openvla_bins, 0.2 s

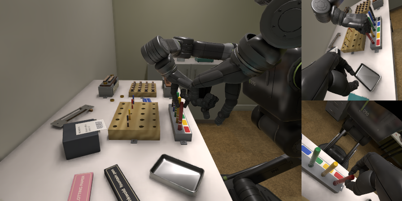R 114 15 635, -1 92 38, 100 -2 10, 3, tips 16 34 124, 16 60 126, 7 45 63, -10 43 56, -22 42 51. L 138 35 381, -1 92 39, 57 32 -75, 6, tips 15 -32 124, 15 -61 125, 6 -44 74, -10 -40 66, -21 -39 60. Base. Camera 402, 1 -92 -39

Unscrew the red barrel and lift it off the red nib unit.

128 128 128 127 186 153 14 128 126 128 128 130 128 128 128 128 128 128 128 128 128 128 128 128 128 128 128 128 16 128 128 128 128 128 128 128 128 128 128 128 128 128 128 128 128 128 128
